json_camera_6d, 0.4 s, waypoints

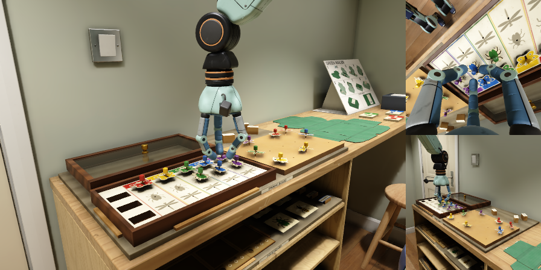R 40 38 623, 4 96 28, -89 -9 44, 25, tips 0 -21 147, 18 10 147, -18 10 147. Base. Camera 291, -3 -96 -27
{"arm": {"position": [0.040, 0.038, 0.623], "rotation": [-0.450, 0.262, -0.854, -0.892, -0.094, 0.442], "gripper": 0.025, "thumb": [0.000, -0.021, 0.147], "index": [0.018, 0.010, 0.147], "middle": [-0.018, 0.010, 0.147]}, "base": [0.000, 0.000, 0.000]}

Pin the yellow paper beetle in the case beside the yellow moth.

{"arm": {"position": [0.173, 0.020, 0.685], "rotation": [0.022, 0.257, -0.966, -0.999, 0.035, -0.013], "gripper": 0.026, "thumb": [0.000, -0.021, 0.147], "index": [0.018, 0.011, 0.147], "middle": [-0.018, 0.010, 0.147]}, "base": [0.000, 0.000, 0.000]}
